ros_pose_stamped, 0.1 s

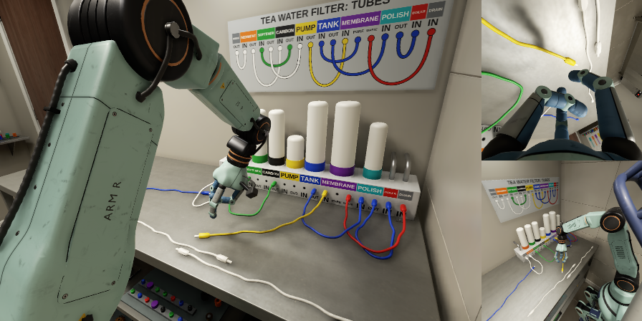R 392 109 74, -24 33 -91, -54 74 41, 31, tips 0 29 102, 18 11 147, -19 10 147. Base. Camera -52 -248 430, 80 49 -35, 50 -86 -6
pose: {position: {x: 0.3920, y: 0.1093, z: 0.0742}, orientation: {x: 0.303, y: -0.929, z: -0.200, w: 0.065}}
gripper: {position: 0.0314}
thumb: {thumb_x: 0.0000, thumb_y: 0.0288, thumb_z: 0.1019}
index: {index_x: 0.0180, index_y: 0.0107, index_z: 0.1471}
middle: {middle_x: -0.0187, middle_y: 0.0104, middle_z: 0.1468}
base: {forward: 0.0000, left: 0.0000, turn_left: 0.000}

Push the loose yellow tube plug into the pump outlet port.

pose: {position: {x: 0.3698, y: 0.1303, z: 0.0632}, orientation: {x: 0.347, y: -0.915, z: -0.192, w: 0.076}}
gripper: {position: 0.0308}
thumb: {thumb_x: 0.0000, thumb_y: 0.0288, thumb_z: 0.1028}
index: {index_x: 0.0184, index_y: 0.0100, index_z: 0.1467}
middle: {middle_x: -0.0185, middle_y: 0.0102, middle_z: 0.1469}
